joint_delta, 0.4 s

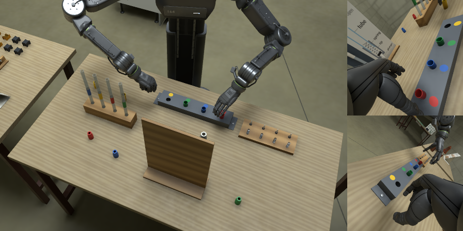R joints 88 57 -120 116 98 -29 -38, 397 -144 106, 0 0 -100, 12 99 0, 26, tips 12 12 104, 13 65 106, 5 37 62, -8 34 55, -18 32 50. L joints 20 49 -30 110 63 -63 -16, 473 204 112, 0 0 -100, -65 76 0, 81, tips 13 10 103, 18 -89 104, 3 -90 105, -11 -90 102, -24 -88 86. Torso joints 809. Base. Camera 1362 63 1287, -57 -5 -82, -9 100 0

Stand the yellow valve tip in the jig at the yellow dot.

R470650508462623475299499t500500500i499501500m500500499r500500500l500500500 L501500500499500499500500 B500500500
